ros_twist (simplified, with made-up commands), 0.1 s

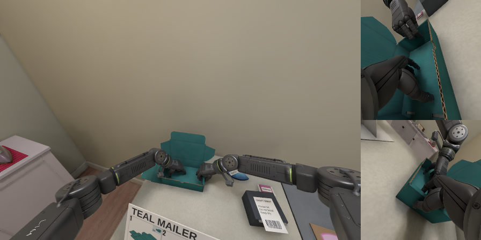R 480 -158 838, 5 11 -99, 31 94 12, 5, tips 13 26 105, 17 43 100, 5 44 60, -9 37 47, -18 35 42. L 534 -31 813, 0 1 -100, -11 99 1, 49, tips 12 2 104, 12 -83 104, 6 -37 62, -8 -33 56, -18 -33 50. Base. Camera 140 -8 1450, 83 -8 -55, -10 -100 0

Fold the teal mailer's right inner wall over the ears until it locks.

right_twist: {linear: {x: 0.000, y: 0.000, z: 0.000}, angular: {x: 0.00, y: 0.00, z: 0.00}}
right_gripper: {position: 0.000}
right_thumb: {thumb_x: 0.000, thumb_y: 0.000, thumb_z: 0.000}
right_index: {index_x: 0.000, index_y: 0.000, index_z: 0.000}
right_middle: {middle_x: 0.000, middle_y: 0.000, middle_z: 0.000}
right_ring: {ring_x: 0.000, ring_y: 0.000, ring_z: 0.000}
right_little: {little_x: 0.000, little_y: 0.000, little_z: 0.000}
left_twist: {linear: {x: 0.000, y: 0.000, z: 0.000}, angular: {x: 0.00, y: 0.00, z: 0.00}}
left_gripper: {position: 0.034}
left_thumb: {thumb_x: 0.000, thumb_y: 0.000, thumb_z: 0.000}
left_index: {index_x: 0.005, index_y: 0.010, index_z: -0.006}
left_middle: {middle_x: 0.000, middle_y: 0.000, middle_z: 0.000}
left_ring: {ring_x: 0.000, ring_y: 0.000, ring_z: 0.000}
left_little: {little_x: 0.000, little_y: 0.000, little_z: 0.000}
cmd_vel: {linear: {x: 0.000, y: 0.000}, angular: {z: 0.00}}
